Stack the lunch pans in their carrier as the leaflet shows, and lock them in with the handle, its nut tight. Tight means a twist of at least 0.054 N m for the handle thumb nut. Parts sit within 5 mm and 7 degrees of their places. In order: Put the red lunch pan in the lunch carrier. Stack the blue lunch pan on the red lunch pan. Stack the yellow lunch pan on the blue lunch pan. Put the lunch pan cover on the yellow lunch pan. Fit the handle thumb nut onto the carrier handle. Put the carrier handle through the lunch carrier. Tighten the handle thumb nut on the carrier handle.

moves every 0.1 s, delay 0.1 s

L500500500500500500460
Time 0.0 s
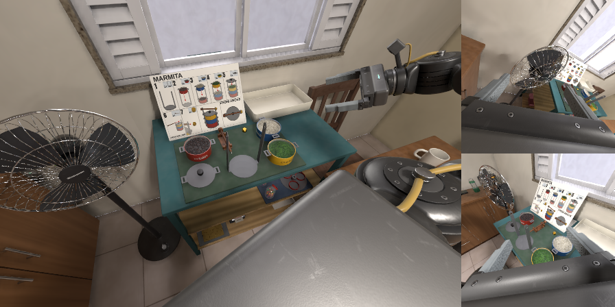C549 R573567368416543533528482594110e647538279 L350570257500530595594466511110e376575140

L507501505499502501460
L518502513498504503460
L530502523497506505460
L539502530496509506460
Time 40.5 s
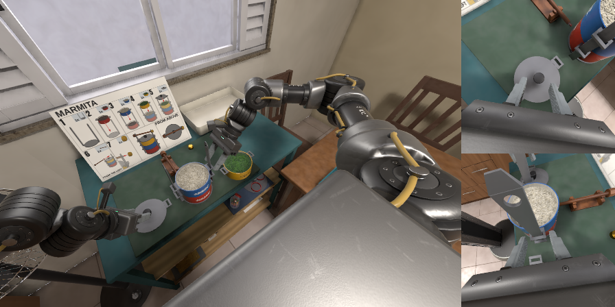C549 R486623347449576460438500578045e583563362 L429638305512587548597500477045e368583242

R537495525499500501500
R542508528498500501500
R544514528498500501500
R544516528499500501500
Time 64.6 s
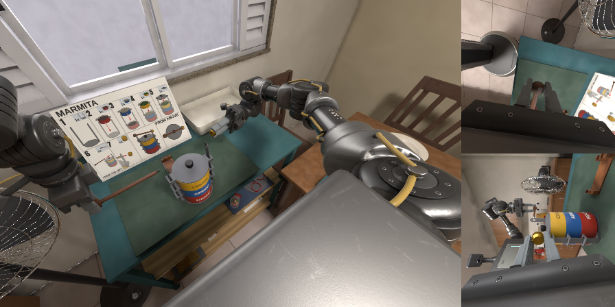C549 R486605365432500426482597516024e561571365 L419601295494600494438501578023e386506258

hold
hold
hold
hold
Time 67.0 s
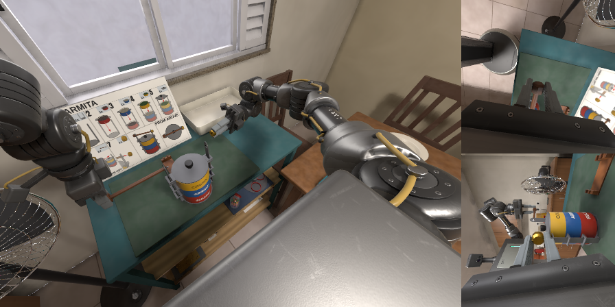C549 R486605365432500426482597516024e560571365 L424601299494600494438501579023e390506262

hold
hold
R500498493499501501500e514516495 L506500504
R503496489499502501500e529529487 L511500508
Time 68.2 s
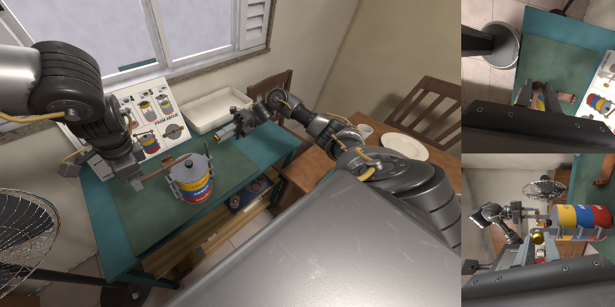C549 R491600353422500438485597520024e590596347 L442601313493600494438501578023e409508276

R499499499499500500500 L517500514
L512500510
R500500499 L509500507
L508500505
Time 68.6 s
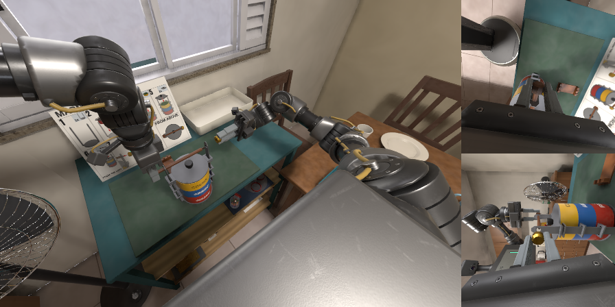C549 R492600352422500438485597519024e591597347 L450601318494600494438501579023e416509279

L505500503
hold
hold
hold
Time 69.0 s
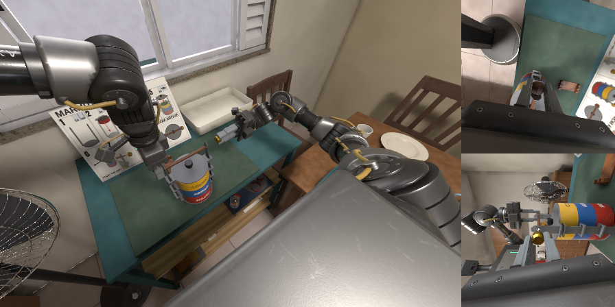C549 R492600352422500438485597519024e591597347 L451601320494600494438501579023e417510280

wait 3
L499499500
hold
L499499500
hold
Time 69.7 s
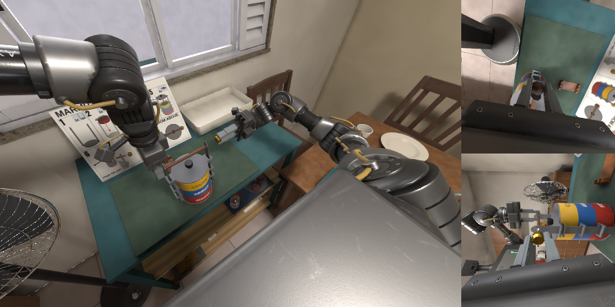C549 R492600352422500438485597519024e591597347 L451601320494600494438501579023e417509280

hold
hold
hold
L500499500
hold
hold
L500498500
L500498500501500499500
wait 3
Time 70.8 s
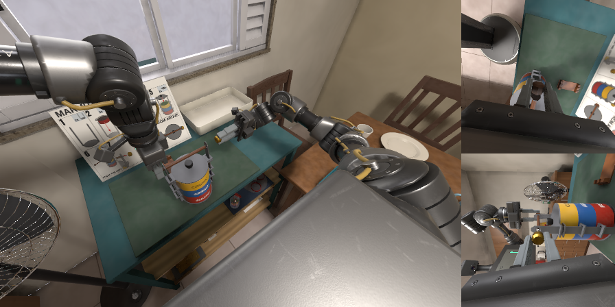C549 R492600352422500438485597519024e591597347 L451601320494600495438501579023e416510280

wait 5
L501497500
L503497501
L505497503
hold
hold
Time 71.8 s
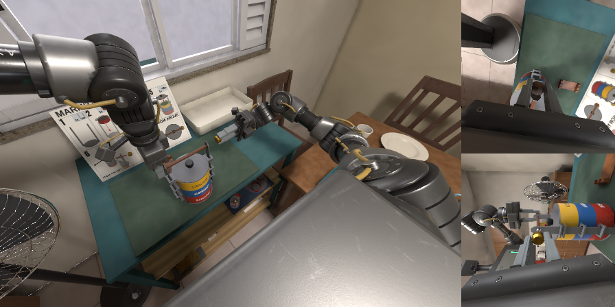C549 R492600352422500438485597519024e591597347 L452601321494600495438501579023e418510280

hold
hold
L499499499
L498499498
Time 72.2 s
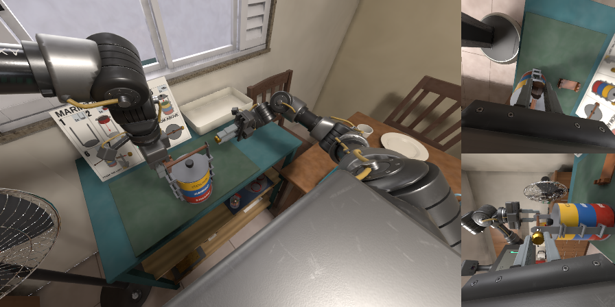C549 R492600352422500438485597519024e591597347 L452601321494600495438501579023e418510280

L498499498
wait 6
L500499499
L500500499
hold
hold
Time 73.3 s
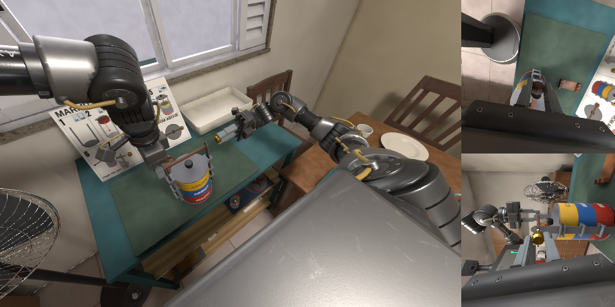C549 R492600352422500438485597519024e591597347 L452601320494600495438500579023e417510280

L500500499
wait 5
L501499501
L502499502
L503500502
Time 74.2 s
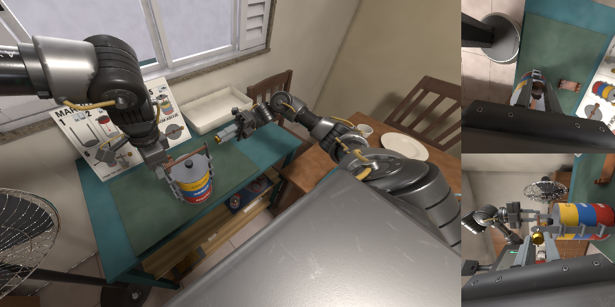C549 R492600352422500438485597519024e591597347 L452601320495600495438501579023e417510280

hold
hold
L500499500
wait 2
R495500494
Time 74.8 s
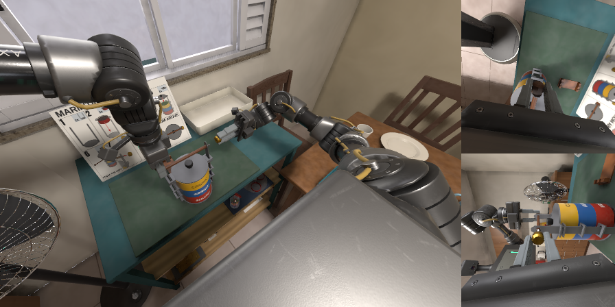C549 R492600352422500438485597519024e591597347 L453601321495600495438501579023e418510280

R490501490
R488501488
R490500491
R494500495
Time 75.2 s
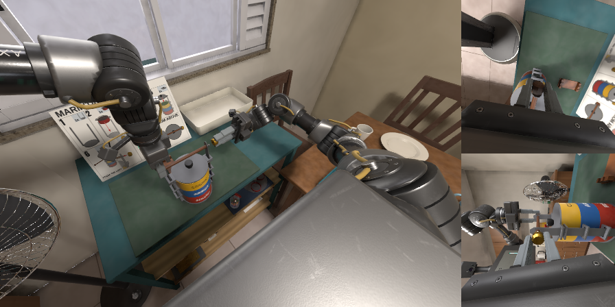C549 R488600349422500438485597519024e589600346 L453601321495600495438501579023e418510280

hold
hold
R500499499
hold
hold
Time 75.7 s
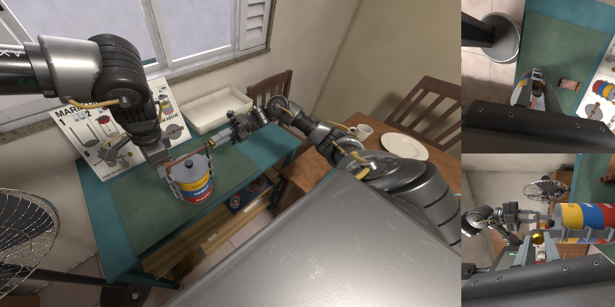C549 R487600348422500438485597519024e589600345 L453601321494600495438501579023e418510280

R500500500
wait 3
R499500499
R497500498
R496500497
hold
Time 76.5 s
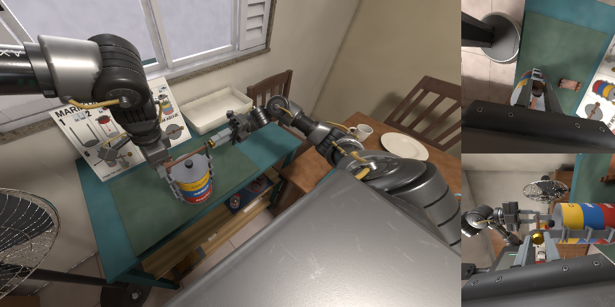C549 R486600348422500438485597519024e588601345 L453601321494600495438501579023e418510280

hold
hold
R499500499
R497500498
R496500497
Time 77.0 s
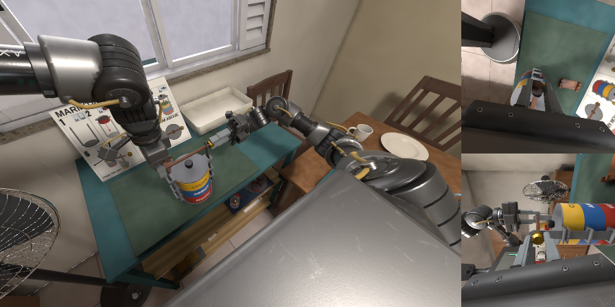C549 R486600347422500438485597519024e588601345 L453601321494600495438501579023e418510280

R497499497497500498500
R497500497482500486500
R498500497466500473500
R498500498456500465500
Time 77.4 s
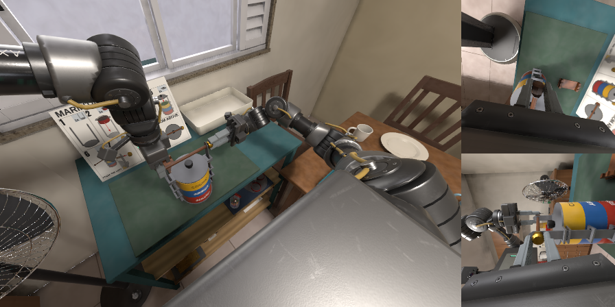C549 R485600347422500438497600503024e586603345 L452601321494600495438501579023e417510280

R498500498454500463500e495505498
R498500498452500462500
R498500498453500463500e498502499
R498500498453500463500e499501500
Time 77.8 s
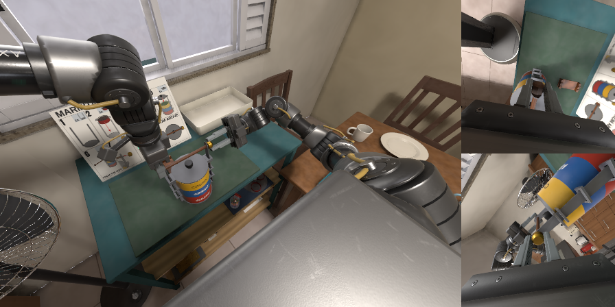C549 R485600347421500438543572445024e585605344 L452601321494600495438501579023e417510280

R498500498453500463500e500500501
R498500498453500463500e499502500
R498500498453500463500e500501500
R498500498453500463500e499501500
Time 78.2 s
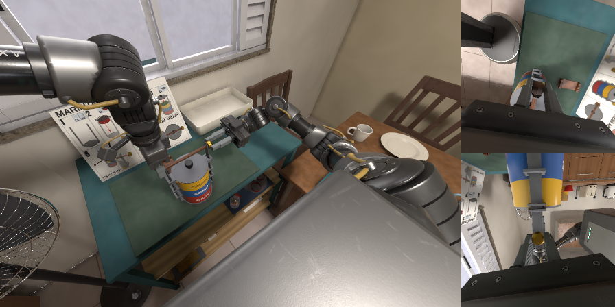C549 R485600347421500438562498421024e585604344 L452601321494600495438501579023e417510280

R498500498453500463500e500500500
R498500498453500463500
R498500498452500462500e498503499
R498500498453500463500e500501499
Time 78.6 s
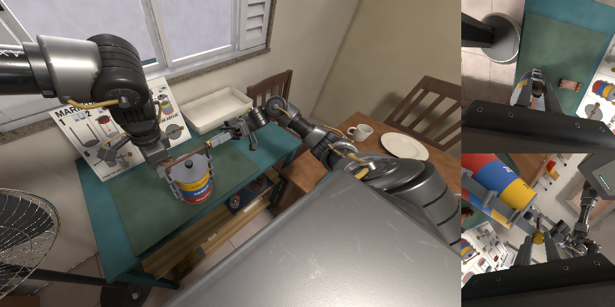C549 R485600347422500438541425448024e585605344 L452601321494600495438501579023e417510280

R498500498453500463500
R498500498453500463500e500500499
R498500498453500463500
R499500498453500463500
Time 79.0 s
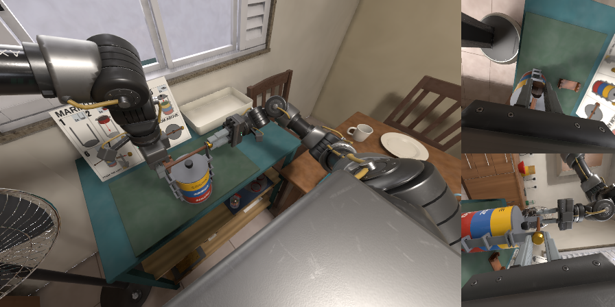C549 R485600346422500438494401509024e585605344 L452601321494600495438501579023e418510280

R499500498456500465500e499503499
R498500498471500477500
hold
R498500498497500497500
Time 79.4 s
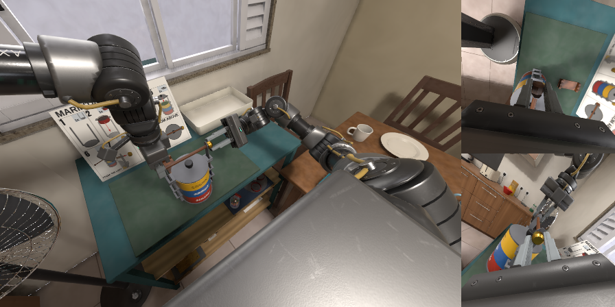C549 R485600346421500438459426553024e584605344 L452601321494600495438501579023e418510280

hold
hold
hold
R498500498500500500510
R498500498500500500507
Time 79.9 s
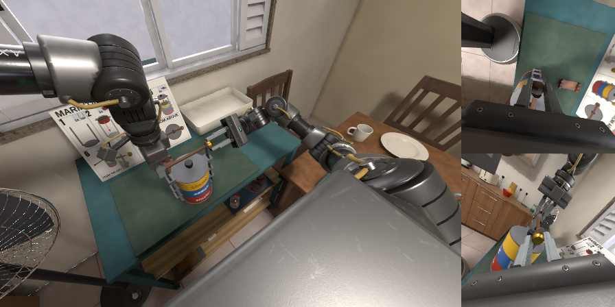C549 R485600346421500438458427554024e584605344 L452601321494600495438501579023e418510280

hold
hold
R501499500510500508500
R501499500528500522500
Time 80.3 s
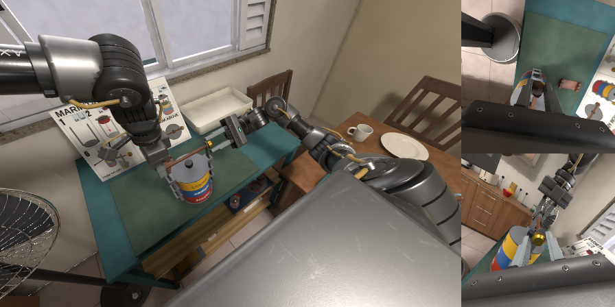C549 R484600346421500438460423551031e584605344 L453601321494600495438501579023e418510280

R500500500541500532500
R500500500546500536500
R500500500547500537500
R501500500547500537500
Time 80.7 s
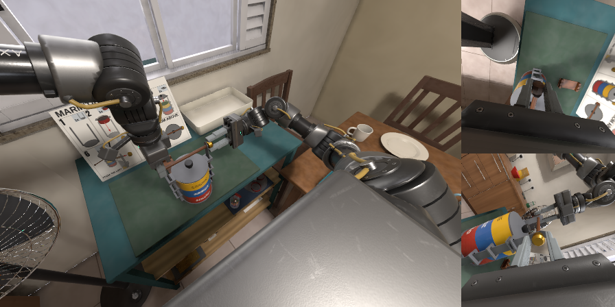C549 R484600346421500438505400495031e587602345 L453601321494600495438501579023e418510280

R501500500547500537500
R500499500547500537500
R500500500546500536500
R500500500546500537500
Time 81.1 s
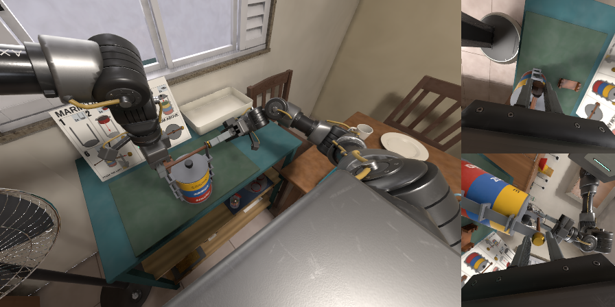C549 R484600346422500438549438439031e590598346 L453601321494600495438501579023e418510280

R501500500547500537500
R500499500547501537500
R500500500547501537500
R500500499547500537500e507487504
